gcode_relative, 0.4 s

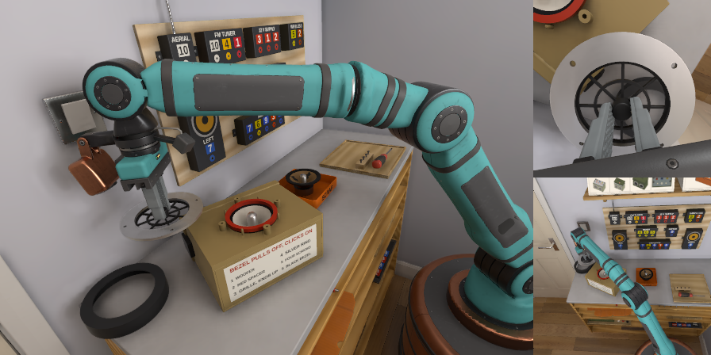R 779 517 1021, 0 0 -100, -45 89 0, 20. Camera 377 824 1301, 43 -78 -46, -90 -43 -10

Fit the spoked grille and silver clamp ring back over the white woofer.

G91 G1 X-46.2 Y-48.1 Z-7.3 A0.0 B0.0 C0.0 S15.9
